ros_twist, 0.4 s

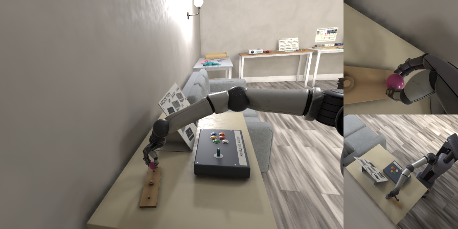R 664 -322 49, -10 9 -99, 73 -67 -14, 27, tips 13 19 104, 20 58 105, 6 59 105, -8 34 50. Base. Camera 542 379 553, 3 -93 -37, -100 0 -9

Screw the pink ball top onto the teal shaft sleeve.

twist: {linear: {x: -0.110, y: -0.002, z: 0.074}, angular: {x: -0.01, y: 0.01, z: -0.11}}
gripper: {position: 0.012}
thumb: {thumb_x: 0.000, thumb_y: 0.000, thumb_z: 0.000}
index: {index_x: 0.000, index_y: 0.000, index_z: 0.000}
middle: {middle_x: 0.000, middle_y: 0.000, middle_z: 0.000}
ring: {ring_x: 0.000, ring_y: 0.000, ring_z: -0.004}
cmd_vel: {linear: {x: 0.000, y: 0.000}, angular: {z: 0.000}}
